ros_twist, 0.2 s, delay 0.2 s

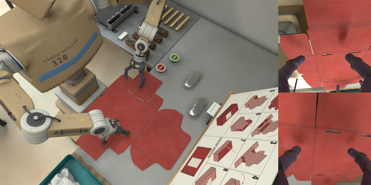R 424 -71 39, -11 36 -93, -99 -15 6, 95, tips 0 -56 146, 0 56 146. L 312 177 50, 5 -42 -91, 100 0 5, 82, tips 0 50 146, 0 -48 147. Base. Camera 736 -281 1070, -30 37 -88, 77 63 -1

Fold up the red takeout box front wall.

right_twist: {linear: {x: 0.012, y: 0.127, z: -0.062}, angular: {x: 0.19, y: -0.04, z: 0.11}}
right_gripper: {position: 0.096}
right_thumb: {thumb_x: 0.000, thumb_y: 0.000, thumb_z: 0.000}
right_index: {index_x: 0.000, index_y: 0.000, index_z: 0.000}
left_twist: {linear: {x: -0.139, y: -0.112, z: -0.051}, angular: {x: -0.57, y: -0.35, z: -0.04}}
left_gripper: {position: 0.077}
left_thumb: {thumb_x: 0.000, thumb_y: 0.024, thumb_z: 0.000}
left_index: {index_x: 0.000, index_y: -0.076, index_z: 0.008}
cmd_vel: {linear: {x: 0.000, y: 0.000}, angular: {z: 0.00}}
